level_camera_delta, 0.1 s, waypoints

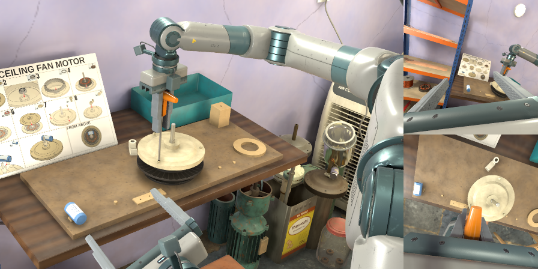R -41 708 1309, 0 100 0, 68 0 74, 23. L -74 613 773, -54 8 84, 74 -43 51, 128. Base. Camera 920, 5 48 87, 100 -10 0

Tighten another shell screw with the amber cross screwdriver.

R502504502501590501487 L500500500500500500500
